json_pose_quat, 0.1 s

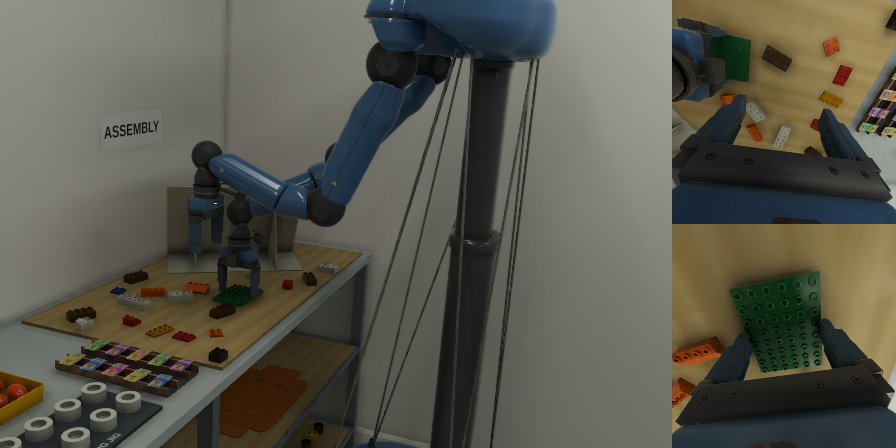R 501 108 35, 0 0 -100, -100 1 0, 89. L 518 258 205, 0 0 -100, 0 100 0, 94. Base. Camera -311 1696 690, 31 -92 -25, -94 -33 6
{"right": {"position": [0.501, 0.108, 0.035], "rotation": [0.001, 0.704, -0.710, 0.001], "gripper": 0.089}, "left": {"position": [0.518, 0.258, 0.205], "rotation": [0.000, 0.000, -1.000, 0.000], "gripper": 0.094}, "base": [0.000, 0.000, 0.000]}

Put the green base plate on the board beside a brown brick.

{"right": {"position": [0.501, 0.108, 0.030], "rotation": [0.000, 0.704, -0.710, 0.000], "gripper": 0.079}, "left": {"position": [0.518, 0.257, 0.205]}}
